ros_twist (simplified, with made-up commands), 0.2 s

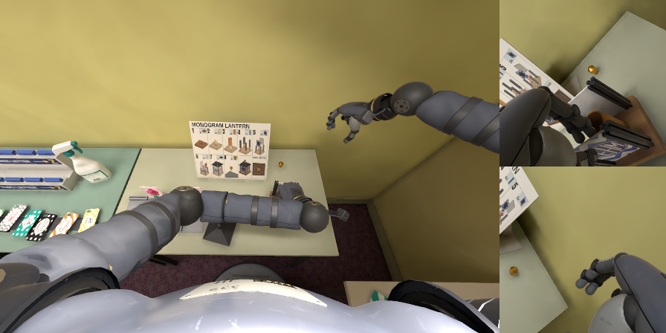R 575 -281 291, 0 0 -100, 87 50 0, 55, tips 15 12 124, 24 82 126, 7 82 125, -10 40 66, -21 39 59. L 390 -119 128, 6 19 -98, -100 -2 -6, 11, tips 14 -32 125, 24 -57 126, 6 -59 125, -10 -43 56, -22 -41 51. Base. Camera 121 2 757, 55 2 -84, 4 -100 0

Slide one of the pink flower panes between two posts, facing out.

right_twist: {linear: {x: 0.000, y: 0.000, z: 0.000}, angular: {x: 0.00, y: 0.00, z: 0.00}}
right_gripper: {position: 0.055}
right_thumb: {thumb_x: 0.000, thumb_y: 0.000, thumb_z: 0.000}
right_index: {index_x: 0.000, index_y: 0.000, index_z: 0.000}
right_middle: {middle_x: 0.000, middle_y: 0.000, middle_z: 0.000}
right_ring: {ring_x: 0.000, ring_y: 0.000, ring_z: 0.000}
right_little: {little_x: 0.000, little_y: 0.000, little_z: 0.000}
left_twist: {linear: {x: 0.003, y: 0.012, z: 0.074}, angular: {x: 0.00, y: 0.00, z: 0.00}}
left_gripper: {position: 0.034}
left_thumb: {thumb_x: 0.005, thumb_y: 0.015, thumb_z: 0.000}
left_index: {index_x: -0.005, index_y: -0.029, index_z: -0.001}
left_middle: {middle_x: 0.000, middle_y: -0.027, middle_z: 0.000}
left_ring: {ring_x: 0.000, ring_y: 0.010, ring_z: 0.023}
left_little: {little_x: -0.003, little_y: 0.008, little_z: 0.023}
cmd_vel: {linear: {x: 0.000, y: 0.000}, angular: {z: 0.00}}
